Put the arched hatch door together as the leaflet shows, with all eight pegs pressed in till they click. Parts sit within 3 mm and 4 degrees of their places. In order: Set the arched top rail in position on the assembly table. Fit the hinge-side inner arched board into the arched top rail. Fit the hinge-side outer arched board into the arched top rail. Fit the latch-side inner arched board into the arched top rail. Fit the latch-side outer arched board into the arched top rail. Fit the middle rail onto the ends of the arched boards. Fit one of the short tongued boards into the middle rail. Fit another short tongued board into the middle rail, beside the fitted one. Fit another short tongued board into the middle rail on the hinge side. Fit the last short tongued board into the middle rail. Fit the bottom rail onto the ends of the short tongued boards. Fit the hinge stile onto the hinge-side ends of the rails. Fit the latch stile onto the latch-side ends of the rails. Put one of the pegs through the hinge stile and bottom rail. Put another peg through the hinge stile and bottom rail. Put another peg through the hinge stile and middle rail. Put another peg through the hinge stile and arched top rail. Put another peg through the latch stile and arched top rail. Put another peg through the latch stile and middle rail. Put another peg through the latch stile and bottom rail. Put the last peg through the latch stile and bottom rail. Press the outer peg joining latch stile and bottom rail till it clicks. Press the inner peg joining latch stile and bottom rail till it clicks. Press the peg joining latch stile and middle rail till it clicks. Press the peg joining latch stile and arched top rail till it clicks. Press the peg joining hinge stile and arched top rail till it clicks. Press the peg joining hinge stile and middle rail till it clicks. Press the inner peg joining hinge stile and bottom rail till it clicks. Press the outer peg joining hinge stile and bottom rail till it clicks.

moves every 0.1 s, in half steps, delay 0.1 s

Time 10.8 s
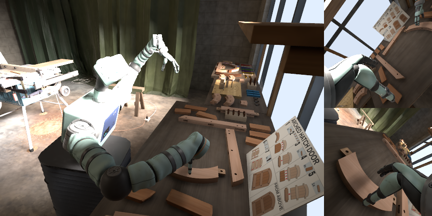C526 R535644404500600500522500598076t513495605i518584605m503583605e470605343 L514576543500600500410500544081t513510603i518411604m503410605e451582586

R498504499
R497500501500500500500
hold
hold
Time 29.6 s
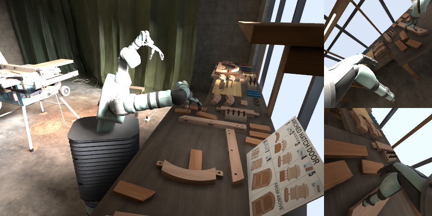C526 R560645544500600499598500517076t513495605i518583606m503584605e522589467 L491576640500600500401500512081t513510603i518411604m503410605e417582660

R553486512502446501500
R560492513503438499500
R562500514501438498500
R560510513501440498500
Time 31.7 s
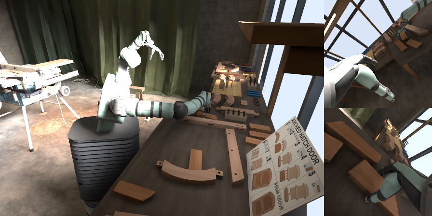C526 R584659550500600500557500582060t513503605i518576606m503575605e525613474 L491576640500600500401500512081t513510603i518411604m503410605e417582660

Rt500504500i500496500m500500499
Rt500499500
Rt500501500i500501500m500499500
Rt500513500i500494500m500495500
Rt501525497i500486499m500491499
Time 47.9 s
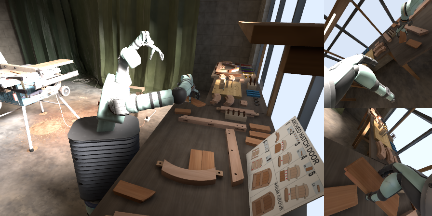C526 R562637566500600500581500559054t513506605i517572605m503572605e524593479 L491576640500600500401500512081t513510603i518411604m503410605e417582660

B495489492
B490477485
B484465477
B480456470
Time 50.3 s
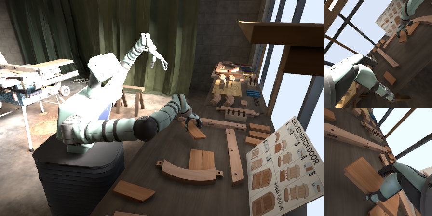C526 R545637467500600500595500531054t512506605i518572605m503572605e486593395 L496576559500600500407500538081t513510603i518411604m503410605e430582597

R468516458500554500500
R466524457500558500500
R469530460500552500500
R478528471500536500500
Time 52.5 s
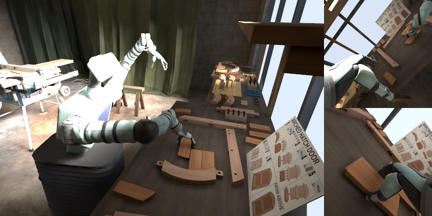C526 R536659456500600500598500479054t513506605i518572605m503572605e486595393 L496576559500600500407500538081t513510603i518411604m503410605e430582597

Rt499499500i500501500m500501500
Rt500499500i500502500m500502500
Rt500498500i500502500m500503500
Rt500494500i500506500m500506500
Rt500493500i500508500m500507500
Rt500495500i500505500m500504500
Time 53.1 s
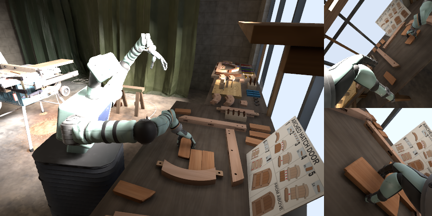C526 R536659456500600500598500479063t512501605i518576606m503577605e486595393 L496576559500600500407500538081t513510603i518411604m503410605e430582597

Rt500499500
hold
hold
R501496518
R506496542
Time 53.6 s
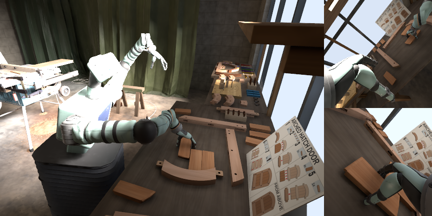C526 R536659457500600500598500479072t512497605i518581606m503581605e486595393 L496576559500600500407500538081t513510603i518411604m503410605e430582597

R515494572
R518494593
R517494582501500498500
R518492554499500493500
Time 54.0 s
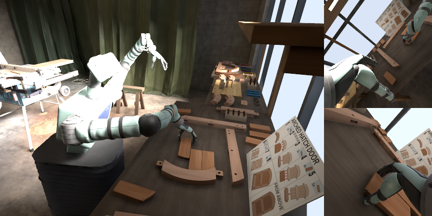C526 R540658473500600500598500479071t512497605i518581606m503581605e488597408 L496576559500600500407500538081t513510603i518411604m503410605e430582597

R528486521498500480500
R536480498496500470500
R530484487496500474500
R515490485498500484500e499496497
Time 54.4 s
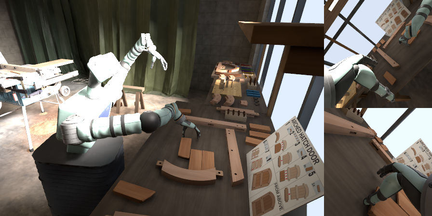C526 R547656477515599497596485479071t512497605i518581606m503581605e488598416 L496576559500600500407500538081t513510603i518411604m503410605e430582597

R500494470
R490496452
R486498442
R487496435
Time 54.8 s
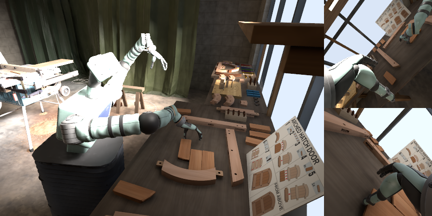C526 R547655470519598496596480479072t513497605i518581606m503581605e488596411 L496576559500600500407500538081t513510603i518411604m503410605e430581597

R487498435
R487498440t499501500
R488496447 L496496498
R490496458e494494469
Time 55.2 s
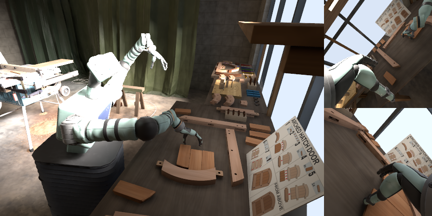C526 R545655455519598496596480479071t513498605i518581606m503581605e486594395 L496576559500600500407500538081t513510603i518411604m503410605e430581597

R492498473e495490482
R495498482e498498490
R496494489
hold
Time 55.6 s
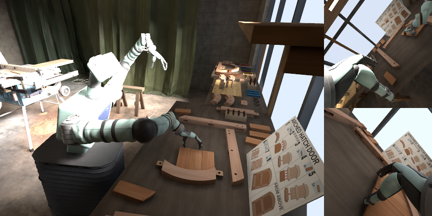C526 R544656451519598496596480479071t513498605i518581606m503581605e485592392 L496576559500600500407500538081t513510603i518411604m503410605e430582597

Rt499499499
hold
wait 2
Rt500500501
hold
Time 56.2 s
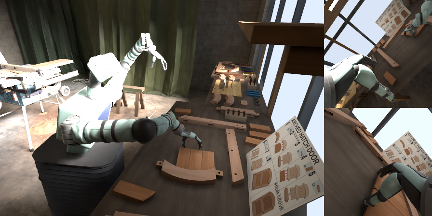C526 R544655451519598496596481479071t513497604i518581606m503581605e485592391 L496576559500600500407500538081t513510603i518411604m503410605e430582597

hold
hold
R499492502
R500482504500500504500t500498500i500502500m500503500
R495456496502496512500
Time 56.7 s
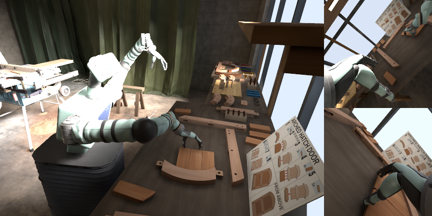C526 R544655451519598496596481479071t513497605i518581606m503581605e485592392 L496576559500600500407500538081t513510603i518411604m503410605e430582597

R487432479504490517500
R472432444503476512500
R457442414501462507500
R448450394499452506500
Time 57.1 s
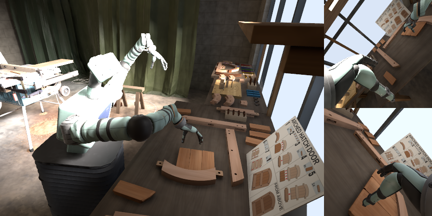C526 R541643446510599499599490488076t513495605i518583605m503584605e480586383 L496576559500600500407500538081t513510603i518411604m503410605e430582597

R445452386500448504500
R439452384498448504500
R432456385498446506500
R416476392498444506500
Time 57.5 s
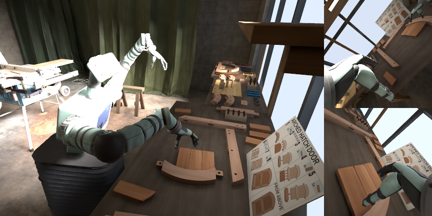C526 R529633423507600502597493525076t513495605i518583605m503584605e460585355 L496576559500600500407500538081t513510603i518411604m503410605e430582597

R402502400498444506500
R393524416498446504500
R388538432498450504500
R387544438498454506500
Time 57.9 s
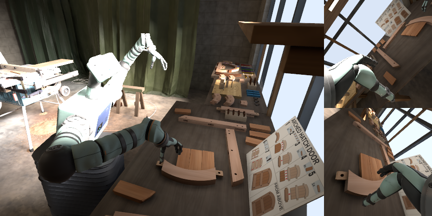C526 R508633402504600502578495562076t513495605i518583605m503584605e431586340 L496576559500600500407500538081t513510603i518411604m503410605e430582597

R388546440496454505500
R388546442496454505500
R393544445498456506500e421494507
R416534457498466504500e443500506
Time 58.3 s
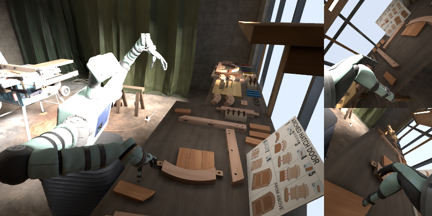C526 R484643389502600501552498585076t513495605i518583605m503584605e408584338 L496576559500600500407500538081t513510603i518411604m503410605e430582597

R445522472498478504500
R471510485498488504500
hold
hold
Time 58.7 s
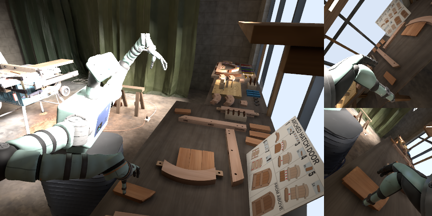C526 R471648382501600500536499593076t513495605i518583605m503584605e398584340 L496576559500600500407500538081t513510603i518411604m503410605e430581597

hold
hold
hold
hold
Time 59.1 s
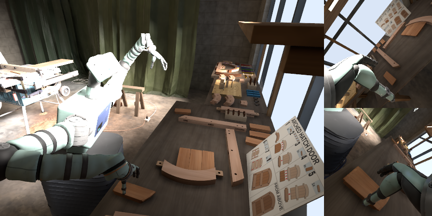C526 R471648382500600500536500593076t513495605i518583605m503584605e398584340 L496576559500600500407500538081t513510603i518411604m503410605e430581597

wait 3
R499512502
R499528502500498500500t500502500i500498500m500497500
R498540499t500504500i500496500m500495500
R498544499i500496500
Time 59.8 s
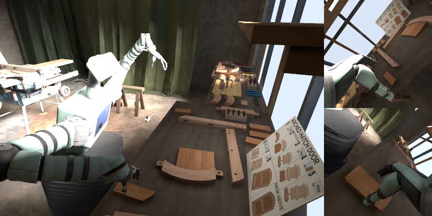C526 R472652382500600500535500594075t513496605i518583606m503583605e400584339 L496576559500600500407500538081t513510603i518411604m503410605e430581597

R498532499t500503500i500496500m500495500
R497512501t500503500i500496500m500495500
Ri500496500m500495500
Rt500503500i500496500m500495500
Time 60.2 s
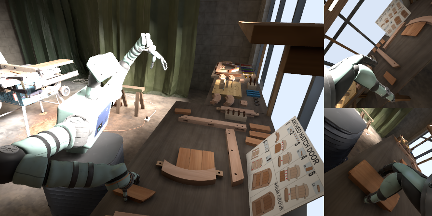C526 R472659382500600500535500594064t513500605i518577606m503577605e403585339 L496576559500600500407500538081t513510603i518411604m503410605e430581597

R500498500i500496500m500495500
Rt500502500i500496500m500495500
Rt500498500i500496500m500501500
Ri500496500
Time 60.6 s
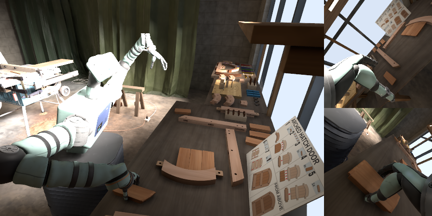C526 R472659382500600500535500594058t513502605i518572606m503572605e403585338 L496576559500600500407500538081t513510603i518411604m503410605e430581597

Rt500510500i500495500m500496499
Rt501523499i500488499m500491499
Rt502532496i499482497m500488498
Ri499481497
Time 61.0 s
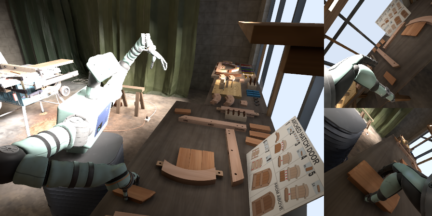C526 R472659382500600500535500594055t513503605i518570606m503571605e403585338 L496576559500600500407500538081t513510603i518411604m503410605e430581597

Rt502531495i499480496m501488498
hold
hold
R497480501
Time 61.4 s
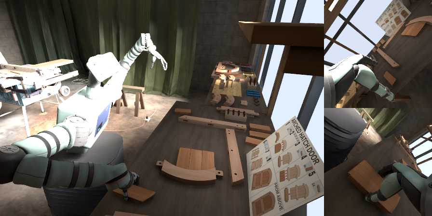C526 R472659382500600500535500594054t513504605i517569605m504570605e403585338 L496576559500600500407500538081t513510603i518411604m503410605e430581597

R497462501
R499446506
R505434518500504500500
R521438546500512500500
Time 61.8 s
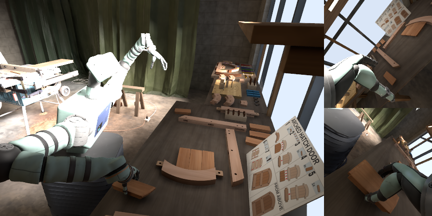C526 R472650383500600500535500594054t513504605i517569605m504570605e401584339 L496576559500600500407500538081t513510603i518411604m503410605e430581597

R538450578500518500500
R548456600500524500500
R552456610500526500500
R554454615501526498500
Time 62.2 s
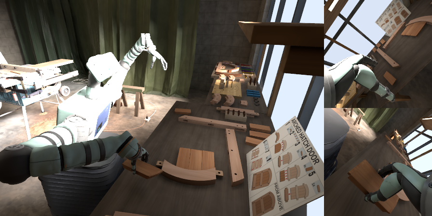C526 R481640401499600499549501587054t513504605i517569605m504570605e410584338 L496576559500600500407500538081t513510603i518411604m503410605e430581597

R554454615502528496500
R556458616503532497500e637492542
R556464616503536499500t500531495i500481497m500489498e638478564
R557486604501546498500
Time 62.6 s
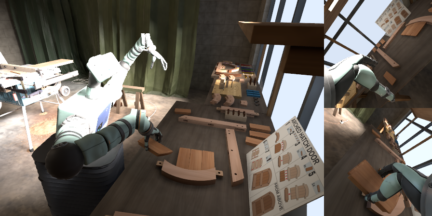C526 R494631426499600499567501574054t513504605i517569605m504570605e439585343 L496576559500600500407500538081t513510603i518411604m503410605e430582597

R557510590502556496500
R551530573502562496500
R548538560499562497500
R548542556499562497500
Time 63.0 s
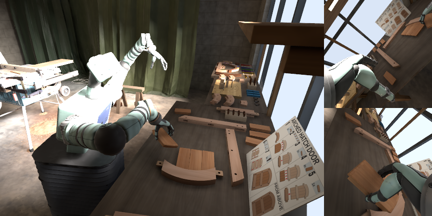C526 R506635444499600500592501539054t512504605i518569605m503570605e464581360 L496576559500600500407500538081t513510603i518411604m503410605e430582597

R546542555501564498500
R545540552501562498500
R541536546499556497500
R529526532499540497500t503531496
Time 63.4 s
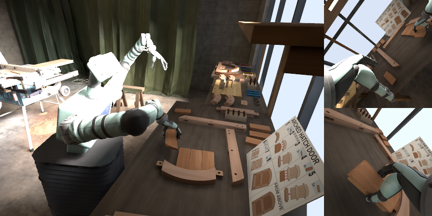C526 R517644456499600500600501494054t512504605i518569605m503570605e478579384 L496576559500600500407500538081t513510603i518411604m503410605e430582597

R514514517499522497500
R505504504
hold
hold
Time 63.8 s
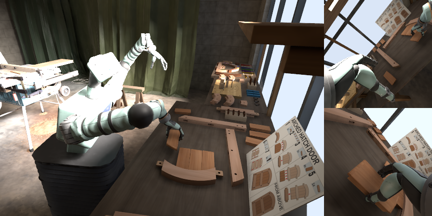C526 R520647460500600499598500479054t512503605i518569605m503570605e482579395 L496576559500600500407500538081t513510603i518411604m503410605e430582597

hold
hold
R502510496500502500500
R502524494503504499500
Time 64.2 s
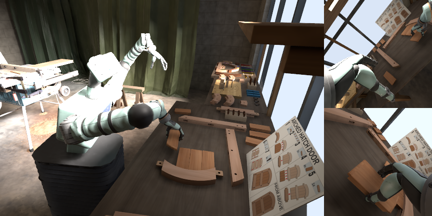C526 R520647460500600499598500479054t512503605i518569605m503570605e482579395 L496576559500600500407500538081t513510603i518411604m503410605e430582597

R502538494
R502546496500500500500
R503534497
R503518497
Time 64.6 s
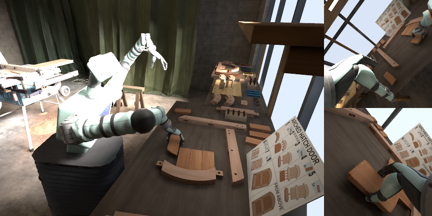C526 R521657459500600500597500478054t512503605i518569605m503570605e484585396 L496576559500600500407500538081t513510603i518411604m503410605e430582597

R501506498
Rt502524498i499485498m500492498
R496498498t501508500i500495500m500497500
Rt500499500i500501500m500501500
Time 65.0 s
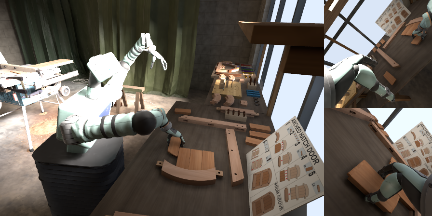C526 R522659459500600500598500478054t513503605i518569605m503570605e485587396 L496576559500600500407500538081t513510603i518411604m503410605e430582597

Ri500501500
Rt500499500i500502500m500502500
Rt500499500i500502500m500503500
Rt500495500i500507500m500507500
Rt500494500i500509500m500509500
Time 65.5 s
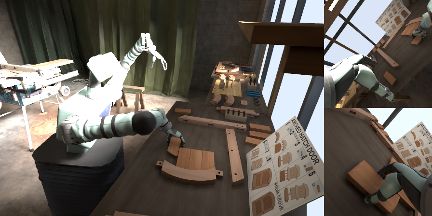C526 R522659459500600500598500478061t513500604i518572605m503573605e485587396 L496576559500600500407500538081t513510603i518411604m503410605e430582597

Rt500497500
Rt500501500
hold
hold
R503496519
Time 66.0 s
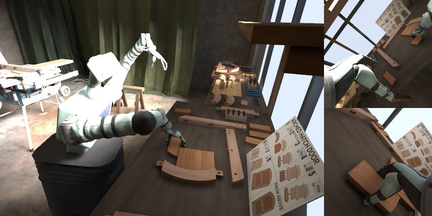C526 R522659459500600500598500478071t513497605i518581605m503581605e485587396 L496576559500600500407500538081t513510603i518411604m503410605e430582597

R508496543
R513496569
R517494586
R518492569500500496500
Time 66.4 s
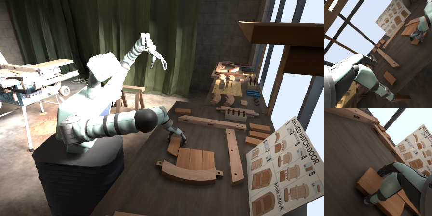C526 R524659468500600500597500478071t513497605i518581605m503581605e486588405 L496576559500600500407500538081t513510603i518411604m503410605e430582597

R520490539498500488500
R528484512497500477500
R535480494494498469500
R524486484495498476500
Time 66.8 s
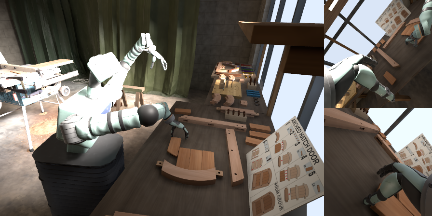C526 R530657479508600498597491477071t513497605i518581605m503581605e486589416 L496576559500600500407500538081t513510603i518411604m503410605e430582597

R505494478498500488500
R494496463
R488496447
R486496437
